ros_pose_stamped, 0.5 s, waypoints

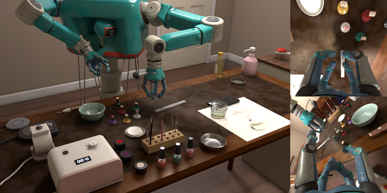R 277 84 125, 49 74 -47, -25 -40 -88, 44, tips 0 -75 123, 22 0 124, 0 -17 79, -22 0 123. L 390 365 96, 0 0 -100, 7 -100 0, 26, tips 0 20 123, 20 0 123, 0 -20 123, -23 0 123. Camera 1436 631 612, -86 -25 -44, -28 96 0
right_pose: {position: {x: 0.2770, y: 0.0845, z: 0.1252}, orientation: {x: -0.822, y: 0.241, z: -0.151, w: 0.494}}
right_gripper: {position: 0.0442}
right_thumb: {thumb_x: 0.0000, thumb_y: -0.0749, thumb_z: 0.1230}
right_index: {index_x: 0.0216, index_y: 0.0000, index_z: 0.1236}
right_middle: {middle_x: 0.0000, middle_y: -0.0173, middle_z: 0.0793}
right_ring: {ring_x: -0.0218, ring_y: 0.0000, ring_z: 0.1232}
left_pose: {position: {x: 0.3900, y: 0.3651, z: 0.0961}, orientation: {x: 0.999, y: 0.037, z: 0.000, w: 0.001}}
left_gripper: {position: 0.0264}
left_thumb: {thumb_x: 0.0000, thumb_y: 0.0199, thumb_z: 0.1234}
left_index: {index_x: 0.0197, index_y: 0.0000, index_z: 0.1232}
left_middle: {middle_x: 0.0000, middle_y: -0.0199, middle_z: 0.1233}
left_ring: {ring_x: -0.0230, ring_y: 0.0000, ring_z: 0.1232}

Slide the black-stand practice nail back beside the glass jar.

right_pose: {position: {x: 0.2770, y: 0.0846, z: 0.1252}, orientation: {x: -0.822, y: 0.241, z: -0.151, w: 0.494}}
right_gripper: {position: 0.0436}
right_index: {index_x: 0.0220, index_y: 0.0000, index_z: 0.1237}
right_middle: {middle_x: 0.0000, middle_y: -0.0171, middle_z: 0.0795}
right_ring: {ring_x: -0.0222, ring_y: 0.0000, ring_z: 0.1234}
left_pose: {position: {x: 0.3422, y: 0.1832, z: 0.0797}, orientation: {x: 0.999, y: 0.036, z: -0.001, w: 0.002}}
left_gripper: {position: 0.0263}
left_thumb: {thumb_x: 0.0000, thumb_y: 0.0198, thumb_z: 0.1234}
left_index: {index_x: 0.0196, index_y: 0.0000, index_z: 0.1233}
left_middle: {middle_x: 0.0000, middle_y: -0.0199, middle_z: 0.1238}
left_ring: {ring_x: -0.0237, ring_y: 0.0000, ring_z: 0.1232}
